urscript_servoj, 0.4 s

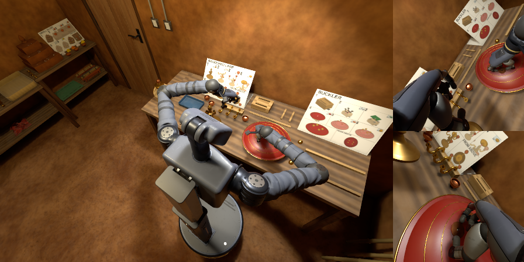R joints 69 38 -89 107 46 -56 46, 527 -62 81, 0 0 -100, 84 55 0, 19, tips 17 23 107, 17 69 108, 6 45 65, -10 42 57, -22 41 52. L joints 91 50 -71 121 74 -79 45, 490 130 312, 0 0 -100, -89 45 0, 29, tips 16 -17 107, 17 -77 108, 6 -44 74, -10 -40 66, -21 -39 60. Torso joints 670. Base. Camera -213 -275 1165, 41 44 -80, 60 -79 -12
servoj([1.2116, 0.6690, -1.5454, 1.8710, 0.8000, -0.9707, 0.7957]) # right
rq_move(206) # right
set_thumb([0.017, 0.023, 0.107]) # right
set_index([0.017, 0.069, 0.108]) # right
set_middle([0.006, 0.045, 0.065]) # right
set_ring([-0.010, 0.042, 0.057]) # right
set_little([-0.022, 0.041, 0.052]) # right
servoj([1.5804, 0.8812, -1.2455, 2.1180, 1.2989, -1.3855, 0.7788]) # left
rq_move(179) # left
set_thumb([0.016, -0.017, 0.107]) # left
set_index([0.017, -0.077, 0.108]) # left
set_middle([0.006, -0.044, 0.074]) # left
set_ring([-0.010, -0.040, 0.066]) # left
set_little([-0.021, -0.039, 0.060]) # left
set_torso([0.670])
set_base([0.000, 0.000, 0.0000])

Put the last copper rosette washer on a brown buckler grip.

servoj([1.2016, 0.6667, -1.5482, 1.8634, 0.7882, -0.9627, 0.7968]) # right
rq_move(246) # right
set_thumb([0.017, 0.026, 0.105]) # right
set_index([0.018, 0.065, 0.106]) # right
set_ring([-0.011, 0.042, 0.057]) # right
set_little([-0.021, 0.041, 0.052]) # right
set_thumb([0.016, -0.016, 0.107]) # left
set_base([0.000, 0.000, -0.0004])
